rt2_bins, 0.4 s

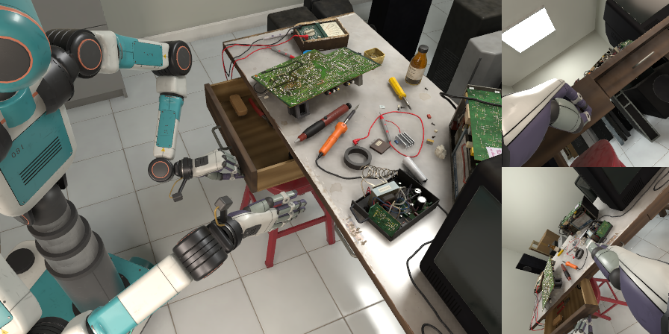R 515 142 282, -39 91 -13, 87 32 -38, 27, tips 56 104 74, 27 141 91, 4 150 97, -17 141 92, -40 121 80. L 365 349 19, 68 39 -63, -54 -31 -78, 0, tips 16 -52 119, 21 -59 122, 4 -47 121, -12 -51 119, -27 -54 107. Camera 724 -378 976, -27 61 -75, 92 39 -1

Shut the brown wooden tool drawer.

0 128 128 128 128 128 128 183 128 128 128 128 128 128 128 128 128 128 128 128 128 128 128 169 170 127 146 98 127 255 127 137 131 129 123 129 129 126 129 128 128 128 128 128 128
